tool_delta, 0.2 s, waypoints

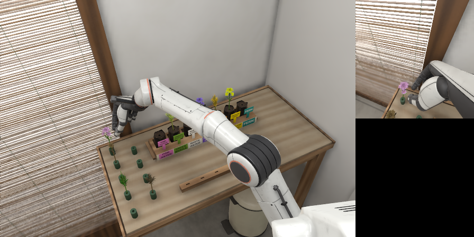R -306 784 792, -42 88 -23, -40 5 92, 4, tips 22 48 177, 22 85 179, 9 62 105, -14 57 94, -30 55 84. Base. Camera 918, -5 68 73, 100 8 0

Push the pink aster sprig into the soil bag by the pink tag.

R503500514500500500501t500500500i500500500m500500500r500500500l500500500 B500500500
